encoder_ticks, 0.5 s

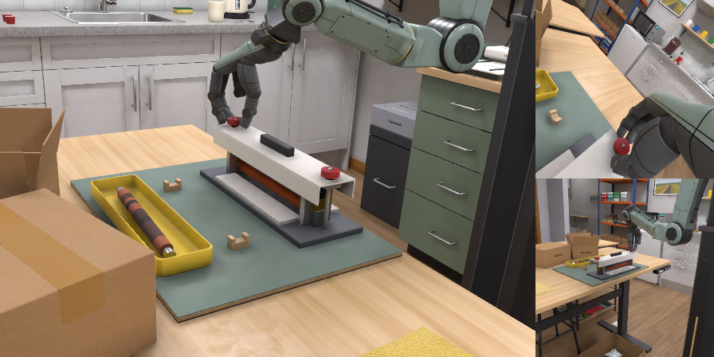R joints -11 4 106 -31 -89 54, 566 -3 128, -1 0 -100, 67 -74 0, 30, tips 20 31 148, 31 80 150, 8 80 149, -13 51 68. Torso joints 769. Base. Camera 714 1079 421, -19 -91 -36, -98 18 5
1923,2090,3251,1693,1037,2660,30,20,31,148,31,80,150,8,80,149,-13,51,68,769,0,0,2048

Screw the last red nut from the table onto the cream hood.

2049,2034,3316,1977,1208,2163,37,20,28,148,31,83,150,8,85,149,-13,48,78,769,0,0,2048
